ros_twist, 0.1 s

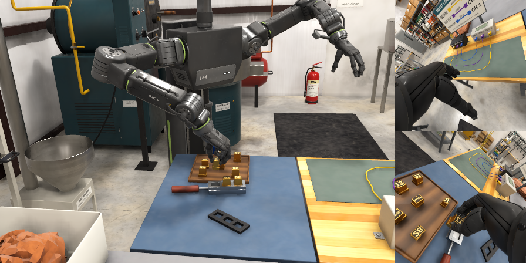R 473 -251 91, -16 -3 -99, 60 79 -13, 13, tips 13 24 104, 20 50 106, 6 50 105, -8 36 47, -18 35 43. L 502 306 289, 0 0 -100, -100 0 0, 81, tips 13 10 103, 18 -89 104, 3 -89 105, -11 -90 102, -24 -88 86. Base. Camera 1324 -850 598, -79 49 -37, 54 84 -4

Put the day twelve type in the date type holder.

right_twist: {linear: {x: 0.024, y: -0.026, z: 0.000}, angular: {x: 0.00, y: 0.07, z: -1.09}}
right_gripper: {position: 0.000}
right_thumb: {thumb_x: 0.000, thumb_y: 0.000, thumb_z: 0.000}
right_index: {index_x: 0.000, index_y: 0.000, index_z: 0.000}
right_middle: {middle_x: 0.000, middle_y: 0.000, middle_z: 0.000}
right_ring: {ring_x: 0.000, ring_y: 0.000, ring_z: 0.000}
right_little: {little_x: 0.000, little_y: 0.000, little_z: 0.000}
left_twist: {linear: {x: 0.000, y: 0.000, z: 0.000}, angular: {x: 0.00, y: 0.00, z: 0.00}}
left_gripper: {position: 0.081}
left_thumb: {thumb_x: 0.000, thumb_y: 0.000, thumb_z: 0.000}
left_index: {index_x: 0.000, index_y: 0.000, index_z: 0.000}
left_middle: {middle_x: 0.000, middle_y: 0.000, middle_z: 0.000}
left_ring: {ring_x: 0.000, ring_y: 0.000, ring_z: 0.000}
left_little: {little_x: 0.000, little_y: 0.000, little_z: 0.000}
cmd_vel: {linear: {x: 0.000, y: 0.000}, angular: {z: 0.00}}
